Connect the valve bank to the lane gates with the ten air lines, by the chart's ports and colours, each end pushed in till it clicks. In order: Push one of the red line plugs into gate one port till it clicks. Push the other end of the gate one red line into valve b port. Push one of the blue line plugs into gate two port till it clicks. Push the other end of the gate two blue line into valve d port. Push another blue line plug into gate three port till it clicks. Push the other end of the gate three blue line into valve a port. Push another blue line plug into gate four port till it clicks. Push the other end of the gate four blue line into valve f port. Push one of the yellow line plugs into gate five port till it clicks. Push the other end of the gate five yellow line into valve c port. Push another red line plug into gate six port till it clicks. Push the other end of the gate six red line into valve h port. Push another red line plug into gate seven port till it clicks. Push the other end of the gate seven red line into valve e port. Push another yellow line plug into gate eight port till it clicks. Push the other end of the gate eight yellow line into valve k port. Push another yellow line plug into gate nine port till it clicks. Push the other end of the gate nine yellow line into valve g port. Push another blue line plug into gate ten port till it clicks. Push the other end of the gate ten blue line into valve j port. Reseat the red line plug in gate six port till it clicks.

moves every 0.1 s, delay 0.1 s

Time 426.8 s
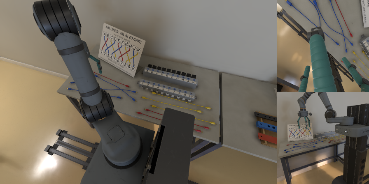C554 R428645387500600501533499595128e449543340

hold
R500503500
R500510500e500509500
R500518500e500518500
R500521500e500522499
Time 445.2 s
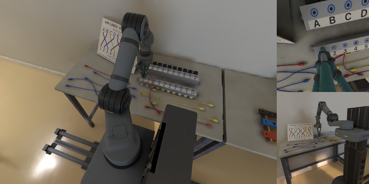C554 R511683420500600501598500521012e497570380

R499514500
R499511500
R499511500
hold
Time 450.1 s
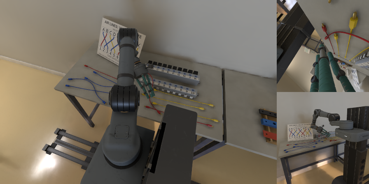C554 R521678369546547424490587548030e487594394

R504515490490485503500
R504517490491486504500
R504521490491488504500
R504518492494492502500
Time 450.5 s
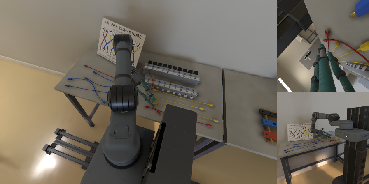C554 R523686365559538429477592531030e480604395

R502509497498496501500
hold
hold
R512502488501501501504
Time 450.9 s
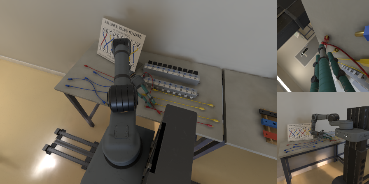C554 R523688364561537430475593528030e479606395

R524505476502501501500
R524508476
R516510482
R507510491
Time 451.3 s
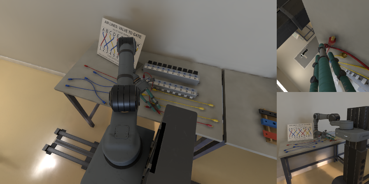C554 R532691355560539430475592530034e487605395

R502508498500500500491
R500505500
R500503500
R500502499501500501494
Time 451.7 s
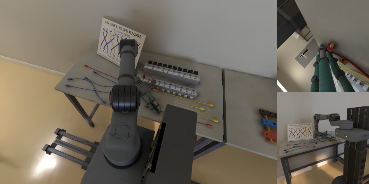C554 R532694354560539430475592530025e487607395

R500502500
R500501500500500500500
R500501500500500500479
R500501500500500500500
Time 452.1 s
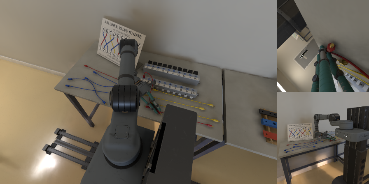C554 R532694354560540430474592530020e488607395

hold
hold
hold
hold
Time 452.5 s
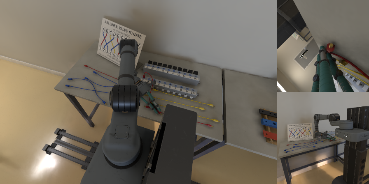C554 R532694354560540430474592530018e487607395

hold
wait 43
R500499500
R500495500
R500489500
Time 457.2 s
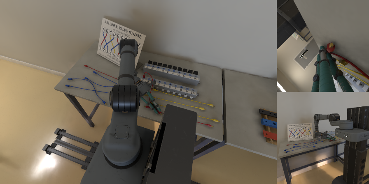C555 R532694354560540430474592530018e488606395

R500481500
R500477500
R500485499
hold
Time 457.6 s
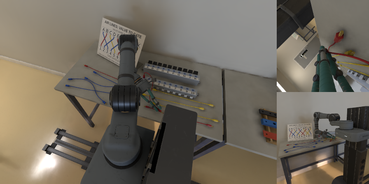C554 R532686354560541431474591531018e488598394

R500500500
hold
hold
R491486508504503499500
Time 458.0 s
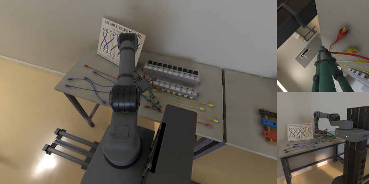C555 R532685354560540430474592530018e488599394

R483474517508507497500
R479476521510510496500
R479484520511512496500
R479489521513512496500
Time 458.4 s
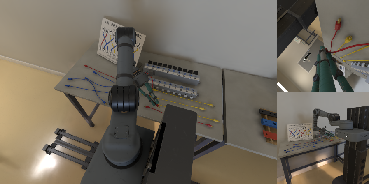C554 R525676361554546430482588544018e485587392

R479490522513512495500
R478491522513512495500
R478492522513513496500
R478492522513513496500
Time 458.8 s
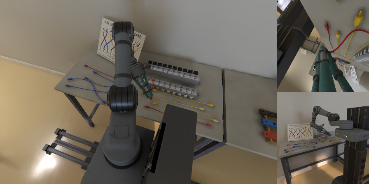C554 R516672371544557431498578563018e483581389

R478493522513512496500
R478493521513512496500
R478493521512512496500
R478493522513512495500
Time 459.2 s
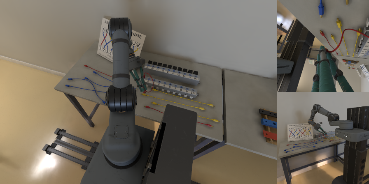C554 R506669380536568436516563576018e480576387

R478493523513512495500
R478493523513512496500
R479493523513512496500
R481493524513512496500
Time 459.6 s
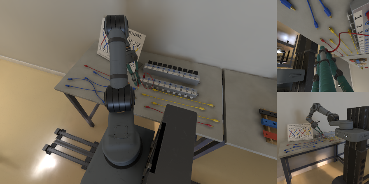C554 R496665390530578444535545582018e477573385

R482493525513512496500
R484493526513511496500
R486493528513511496500
R490493529514512496500
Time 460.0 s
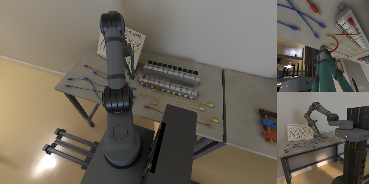C554 R489662402526586456552526581018e474571383

R494493530514512495500
R500493530513512495500
R507495530513511496500
R513496529514511496500
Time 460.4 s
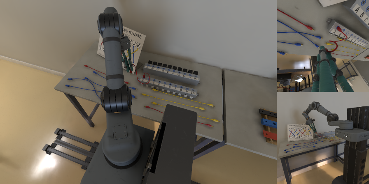C554 R487659415525592469568506573018e474571383

R517497527514512496500
R520497524514512495500e512495498
R524498523514512495500
R526500520513511496500
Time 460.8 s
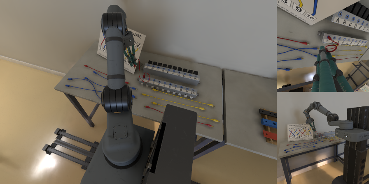C555 R495657426527595484580487559018e478570383

R527501517513511496500
R527501516514512495500
R528501515514512495500
R530503514513511495500
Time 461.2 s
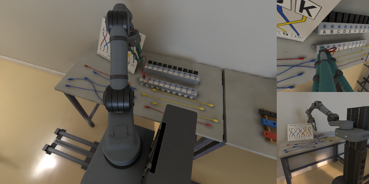C554 R507658434532595497588472539018e483567381

R531506515513511496500
R532514515510509497500
R531521514506505497500
R522524510503502498500
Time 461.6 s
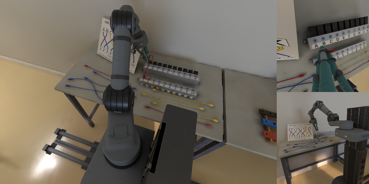C554 R521662440537593507590462520018e488570383

R510522505
R502513501
hold
hold
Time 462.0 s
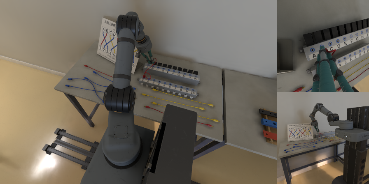C555 R525670442538592509590461519018e490574385

hold
hold
hold
R504504501500501500500
R508508502
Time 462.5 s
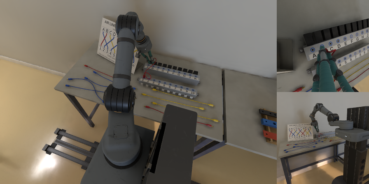C554 R525670442538592509590461519018e490575385

R506509501
R502507501
R500506500
R499506500
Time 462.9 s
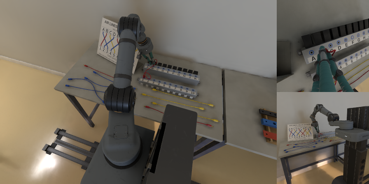C554 R527674443538592508590461518018e491577387

R500506500
R500506500
R500506500500500501500
hold
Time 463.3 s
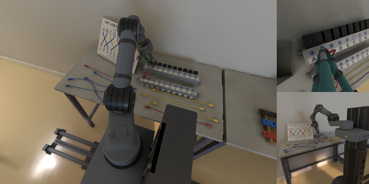C554 R527675443539592509590461518018e491578387

hold
hold
R501501500498500507510
R502499500497501515504
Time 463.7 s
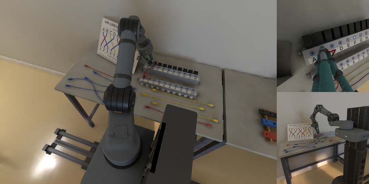C554 R528676443535593507592464518018e494578387

R505499501496501518500
R507500502496500518500
R506501502497499518500
R505501502497499517500
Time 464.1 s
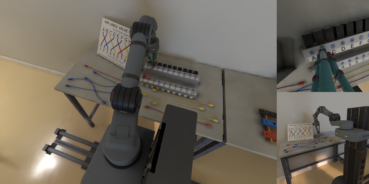C554 R530675443510599501598490519022e508585388

R503500501498500512500
R500500501500500505500
hold
R499500500500500500478
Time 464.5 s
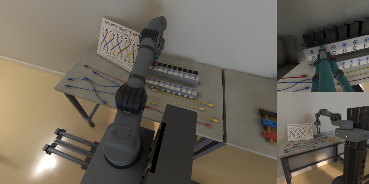C554 R530675443500600500598500519022e513590389

hold
hold
R500500500
hold
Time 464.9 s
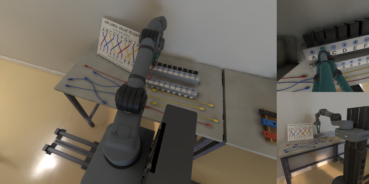C555 R531676443500600500598500519013e513590389

hold
R499501500
R499504500
R499507500
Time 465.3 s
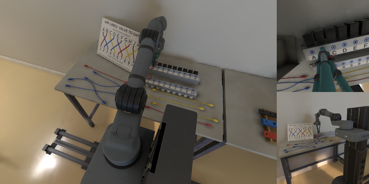C554 R531676444500600500598500519012e513590389

R499511500
R500513500
R500514500
R500512500
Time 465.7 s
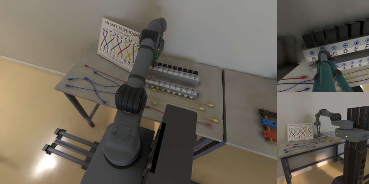C554 R531677444500600500598500519012e514591390

hold
hold
R500507501
R500502501
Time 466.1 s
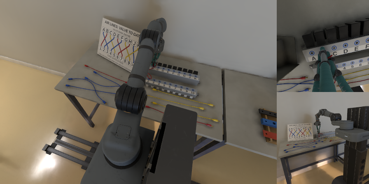C554 R531677444500600500598500519012e513591390

R500500500
R500499500
hold
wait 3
R500498500
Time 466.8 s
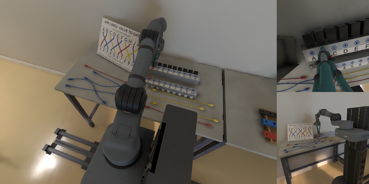C555 R531677443500600499598500519012e513591389

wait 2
R500498500501500500515
hold
R500498500500500500500
hold
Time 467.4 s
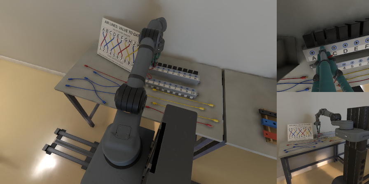C554 R530677444500600500598500519024e513590389

hold
R500501500
R500491499500500500503
R499475498
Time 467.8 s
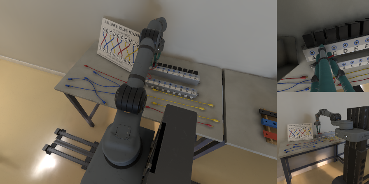C555 R531675443500600500598500519028e513589388

R494463496500500501500
R485460494499500504500
R472466492498500508500
R460478492497500513500
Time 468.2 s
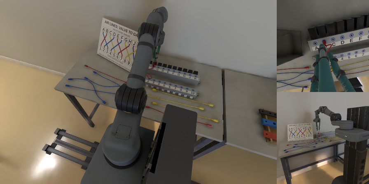C554 R524659441494600500598506519030e512580386

R451489492496500516500
R447495492496500515500
R445499492497500514500
R446500492497500512500
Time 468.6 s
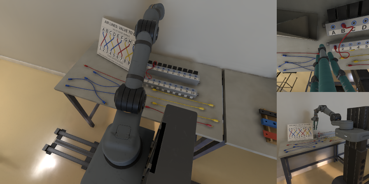C555 R501656438472596495594528518030e507578385

R447502493497500511500
R448503493498500511500
R448504493498500511500
R448505493498500510500
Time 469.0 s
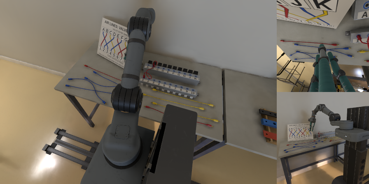C555 R478657435457590492588544517030e499575385

R448507493498500510500
R449507494498500510500
R449508494498500510500
R448509493498500510500
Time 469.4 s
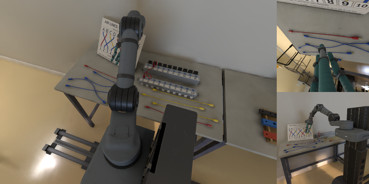C555 R455661432444582489581557516030e491577387

R449510493499500509500
R449510493499500509500
R449511494499501510500
R450512494498501510500
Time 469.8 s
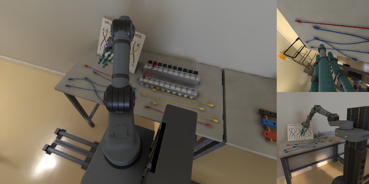C554 R432665429433573487572568514030e481581389

R450514494498500510500
R450515494499500511500
R451516494499501511500
R452517494498501512500
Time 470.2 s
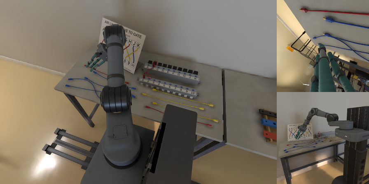C555 R410672426423561485560579511030e471591392

R453519495498500513500
R455523495498501514500
R460525495498501514500
R468527496499501512500
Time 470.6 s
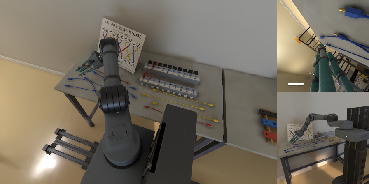C555 R390682424412544482544590508030e463611393

R480521498499501508500
R493510500500501504500
R500502501
hold
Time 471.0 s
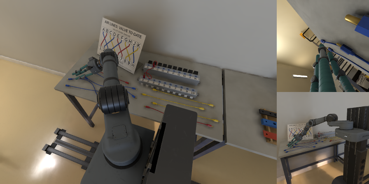C555 R385687423409537482537593507030e461623392

hold
hold
hold
R500501500
hold
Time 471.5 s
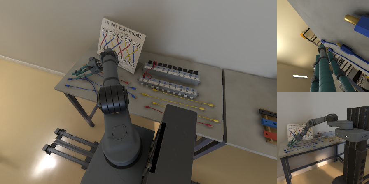C555 R385687423409537483537593507030e461623392

hold
hold
R484504500500504499500
R469507499500508499500
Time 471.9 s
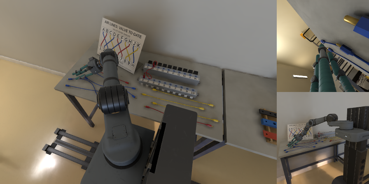C555 R382688424409538485537593506030e459622391

R468511497500506499500
R478513500500503499496
R490511501
R498508501
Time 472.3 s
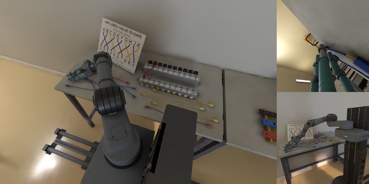C555 R372693423408539490538592504026e452625389

R500505500
hold
hold
R500503500500500499495
hold
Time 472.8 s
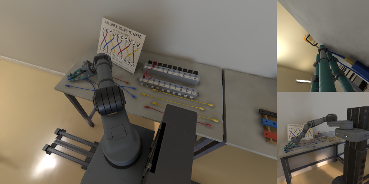C554 R372693423408538490538592504026e452626389

hold
hold
hold
R500502499500500499480
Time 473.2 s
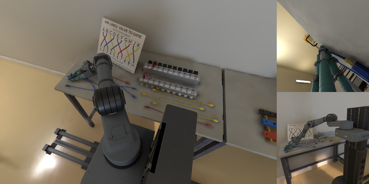C554 R372694423408539490538592504021e452626389

hold
hold
hold
hold
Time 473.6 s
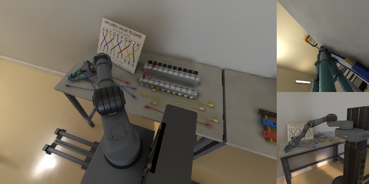C554 R372694424408539491539592504018e452626389

hold
R500501498499500500500
hold
hold
